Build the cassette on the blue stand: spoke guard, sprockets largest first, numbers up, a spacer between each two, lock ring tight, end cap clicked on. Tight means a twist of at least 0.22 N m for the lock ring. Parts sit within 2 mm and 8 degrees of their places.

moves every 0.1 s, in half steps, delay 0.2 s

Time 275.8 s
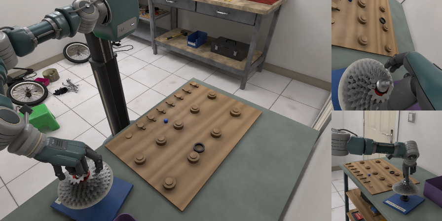C542 R437630336502599490596501527078t514500624i524594625m506593625r491540566l479539559e373570401

R499500503509500496500
R499500503508500494500
R499500503506498495500
R499500503506498495500
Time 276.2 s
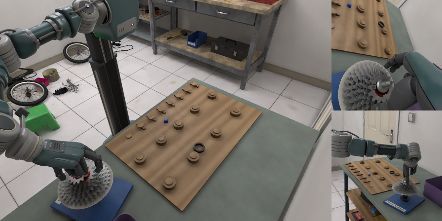C542 R437630336505600495596496528078t514500624i524594625m506593625r491540566l479539559e375572400

R499500503507500497500
R499500503507500497500
R500500504
hold
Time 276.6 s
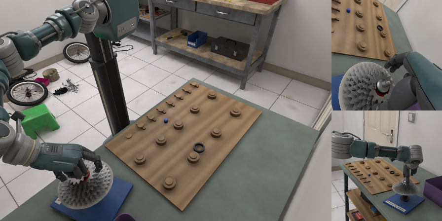C542 R437631336508600500596492528078t514500624i524594625m506593625r491540566l479539559e377574399

R499500503500500500500
hold
R500498504
hold
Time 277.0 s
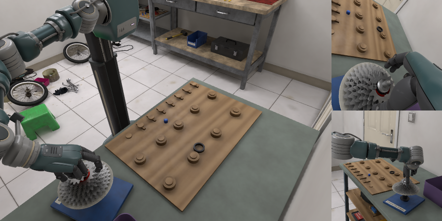C542 R437631336509600502595490528078t514500624i524594625m506593625r491540566l479539559e378574398

hold
hold
R502500504
R503500505
R503500505
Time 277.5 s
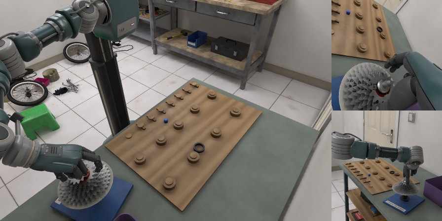C542 R437631336509600502595490528078t514500624i524594625m506593625r491540566l479539559e378574398

R503498505
R504496505
R505494506
R505494506
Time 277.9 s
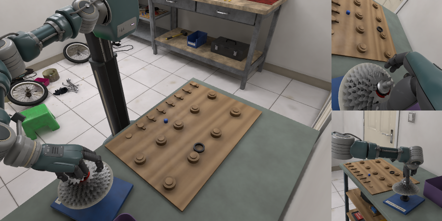C542 R437631336509600502596491528078t514500624i524594625m506593625r491540566l479539559e378574398

R504496505
R504498505
R504498505
hold
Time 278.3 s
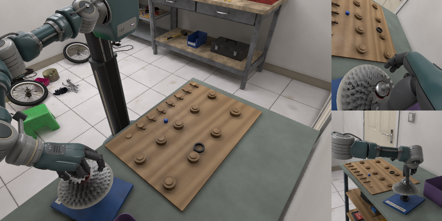C542 R438631336509600502595491528078t514500624i524594625m506593625r491540566l479539559e378574398

Rt501501500
R500498504
hold
hold
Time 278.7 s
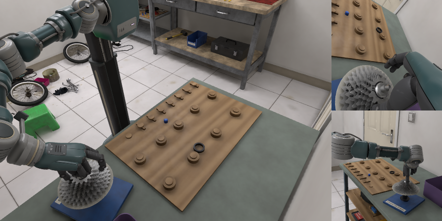C542 R439630336509600502596491528079t515499624i524594625m506593625r491540566l479539559e378575398

R495496504t501502500
R492494502
R490488503t500501500
R492484502
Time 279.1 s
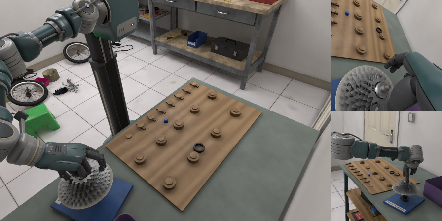C542 R439630337509600502595491528079t515500624i524594625m506593625r491540566l479539559e378574398

R495486503t499499500
hold
hold
hold
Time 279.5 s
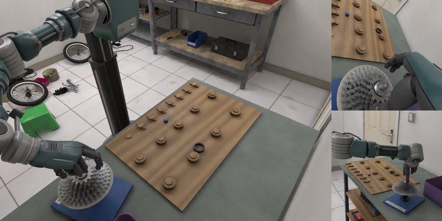C542 R437628336509600502595490528078t515501624i524594625m506593625r491540566l479539559e377574399

R508472507t500507500i500494500m500494500
R521448516t500512500i500488500m500489500
R550450531i499495500m500495500r499500499
R580468546501502502500t500501500i500499500r499500500
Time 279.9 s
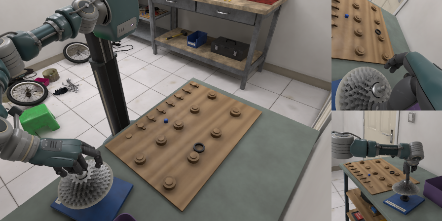C542 R438626336509600502595490528076t515502624i524592625m506592625r491540566l479539559e377574399

R598488553501502502500t500501500i500499500m500499500
R601504554499502503500t501514499i500491500m500492499r500501499l500500499
R599520554499504503500t500502500i500498500m500498500r500501500l500499500
R597528554499504503500t500505500i500497500m500497500
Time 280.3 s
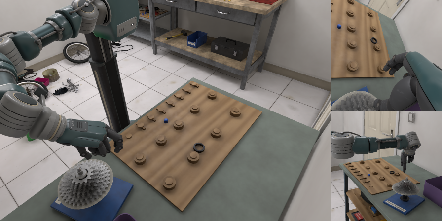C542 R453619344508600502596491527062t515509624i524586625m506586625r490540566l478540559e378574398

R596538552499504503500t500494500i500501500m500501501r500500501
R595546550499504503500t500496500e545526483
R592548549499504503500e547530486
R590546548499504503500e555532485
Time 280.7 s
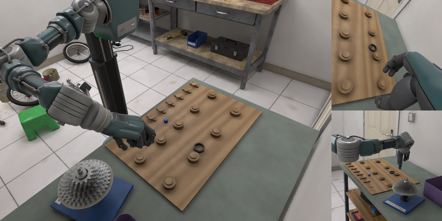C542 R476627356506600501597494524052t515514624i524581625m506581625r490540566l478539559e384579396

R590550550
R592548549499504503500
R592548549499504503500
R590548550499504503500
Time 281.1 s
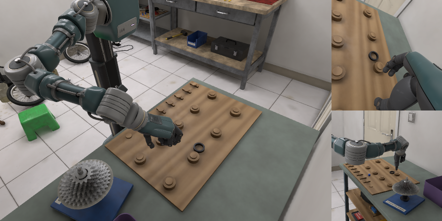C542 R495637365504600501597496522055t515512624i524581625m506582626r490540566l478539559e396585392

R590548548499504503500
R587546547
R574538540498502501500
R555530531
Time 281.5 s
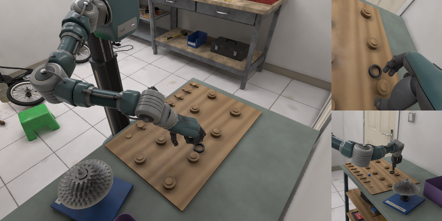C542 R512646374501600501598499520055t515512624i524581625m506582626r490540566l478539559e411593391

R531516518
hold
hold
hold
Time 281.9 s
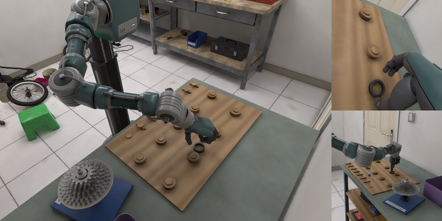C542 R525653380501600501598499519055t515512624i524581625m506582626r490540566l478539559e422598393

hold
R499498503
R499506503498500501500
R496524502
R496536502499500503500
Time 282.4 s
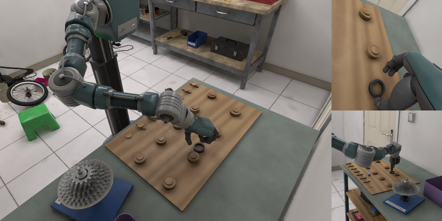C542 R524653380501600500598499519055t515512624i524581625m506582626r490540566l478539559e422598393

R498534501
R499522503
R499510503
hold
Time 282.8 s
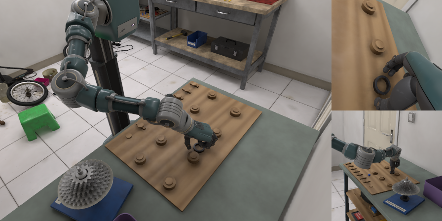C542 R524660380499600500598501519055t515512624i524581625m506582626r490540566l478539559e423600394

hold
Rt500503500i500497500m500497500
Rt500509500i500492500m500491500
Rt500505500i500495500m500494500
Rt500506500m500498499r500500499l501501500
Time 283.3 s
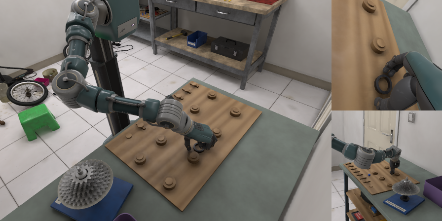C542 R524661380499600500598501519052t515513624i524580625m506580626r490540566l478539559e423601394

Rt500501500i500498500m500498500r501500500
Rt500503500i500495500m500495500r501500500
Rt500504500i500495500r500500501
Ri500496500m500496500
Rt500505499i500499499m500499499r499500500
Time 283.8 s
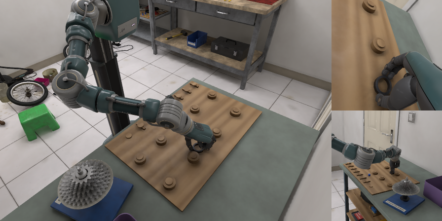C542 R524661380499600500598501519038t515519624i524573625m506572625r491540566l479539559e423601394

Rt501510498i499496499m500496498r500500497l500500498
Rt501515497i499494499m500494498
Rt501513497r500500497l500500497
Rt501514497i499492498m500492498r500500497
Rr500500497l501501498
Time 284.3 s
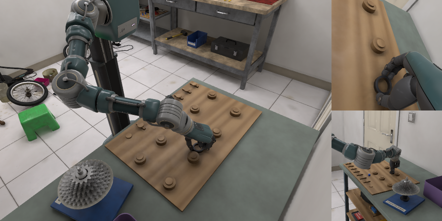C542 R524661380499600500598501519036t515521624i524572625m506572625r490540565l479540558e423601394

Rr500500497l501501498
R499496503
R494476501i499493499r500500497l500500498
R486454498e485476492
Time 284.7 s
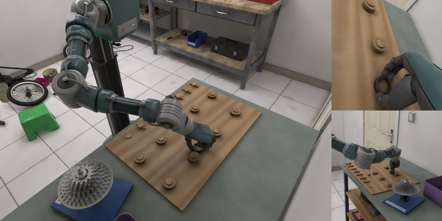C542 R524661380499600500598501519035t515522624i524571625m506571625r490540561l479540555e423601394

R462440485r500501497l500500498
R438438472
R420440463
R414446459r499501499l500501499
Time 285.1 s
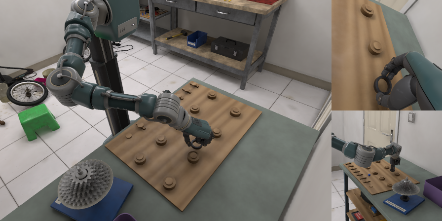C542 R522655379500600500598501519035t515522624i524572625m506571625r490540558l479540553e419596392

R411452458
R412450460502500499500
R412450460t500514497r500502499
R412450460
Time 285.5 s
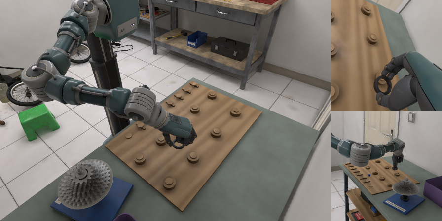C542 R503642369500600499598500519035t515522624i524572625m506571625r490542556l478541551e404590392

R413450457500500500500
R411452458
R411452458
R411452458500500500500
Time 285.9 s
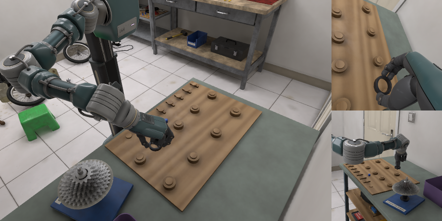C542 R487633361500600500598500519035t515522624i524572625m506571625r490543556l478542551e391583394

R411454458
R409458457
R406466456500500500500
R406476456
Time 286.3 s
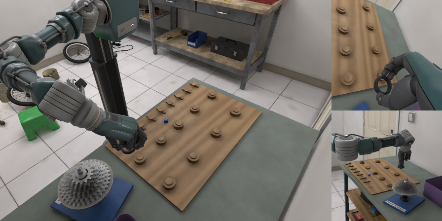C542 R466622350501600500598499519035t515522624i524572625m506571625r490543556l478542551e382576397

R408490455
R414504459500500500500
R434520469
R461528483
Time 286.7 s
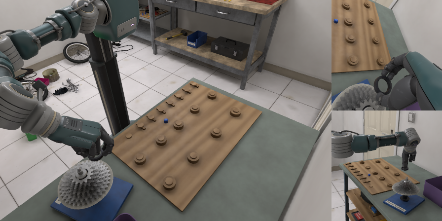C542 R449617342501600500598499519035t515522624i524572625m506571625r490543556l478542551e376572399

R484520494
hold
R500498504
hold
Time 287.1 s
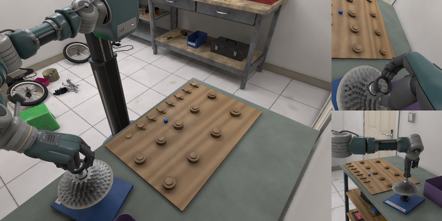C542 R437621335501600501598499519035t515522624i524572625m506571625r490543556l478542551e376572399

R498500505
R500502504
R500506504
R501508506
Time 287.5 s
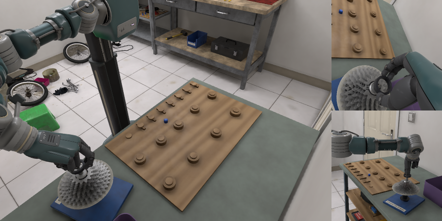C542 R437622335501600501598499519035t515522624i524572625m506571625r490543556l478542551e376572400

R501508506
R500508504
R499510503
R499510503
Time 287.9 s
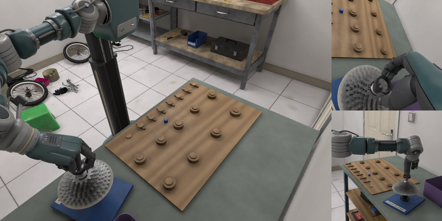C542 R437623336501600501598499519035t515522624i524572625m506571625r490543556l478542551e375572400

R500510504
R500510504
R500510504
R499510503
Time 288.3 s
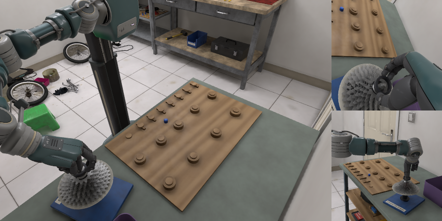C542 R437625336501600501598499519035t515522624i524572625m506571625r490543556l478542551e375572400

R499510503
R499510503
R500508504
R500504504
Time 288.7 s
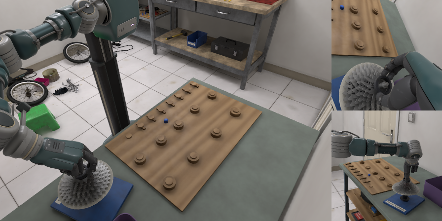C542 R437628336501600501598499519035t515522624i524572625m506571625r490543556l478542551e376572400

R500498504t502514497
hold
hold
hold
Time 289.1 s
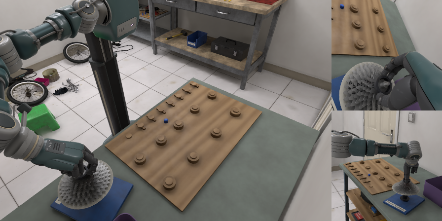C542 R437629336501600500598499518035t515522624i524571625m506571625r490543556l478542551e376572399

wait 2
R500498504500514500500
R502500504501546502500
R500500504501574502500
R500498504502586499500
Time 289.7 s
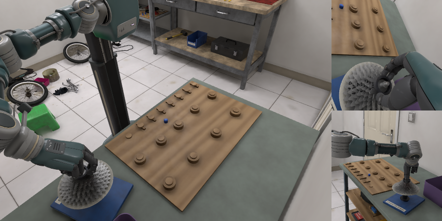C542 R437629336500600501599500515035t515521624i524571625m506571625r490543556l478542551e375572400

R499500503502588499500
R497500504503588501500
R499500503500576500500
R500500504500542500500
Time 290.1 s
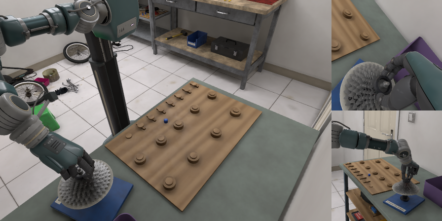C542 R437629336500600501591500459035t514521624i524571625m506571625r490543556l478542551e366560407

R500498504500514500500
hold
Rt504514498
Rt502508499i500495499m500495499
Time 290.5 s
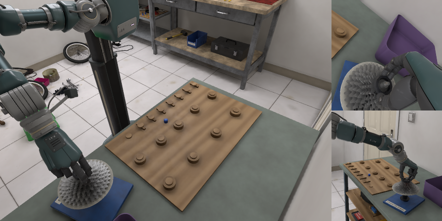C542 R437629336501600501572500431035t514522624i524571625m506572625r490543556l478542551e366552409

R500498504500498500500t500501500i500499500m500499500
R499494503499494498500t499499500i500501500m500501500
R497482504497494495500t500499500i500502500m500501500
R493472499493494490500t500498500i500502500m500502500
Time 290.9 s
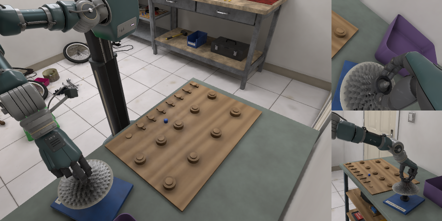C542 R437628336500600501573500431036t514521624i524572625m506572625r490543556l478542551e366552409

R485474492489490481500t500497500i500503500m500503500
R480484485488486475500t500496500i500504500m500504500r500499502l500498504
R474494479486484471500r500498506l500499503
R476498478484486472500t501498500r500498504l501498506
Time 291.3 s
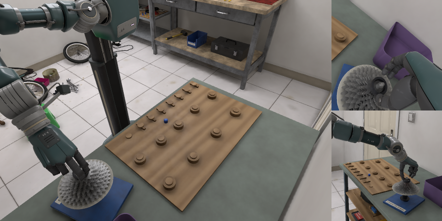C542 R436624335508600497576492436041t514519624i524575625m506575626r490543556l478542551e363552411

R480500481486488476500r500498506l501499504
R487498486490490483500r500499505l501499504
hold
R498498501498498496500r500500502
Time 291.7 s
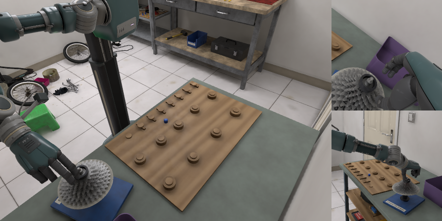C542 R432624330526596490578473444047t514516624i524578625m506577626r490541561l479539556e358561414

Rl500500501
Rr500500501
hold
Rt502501500i500502500m500501500
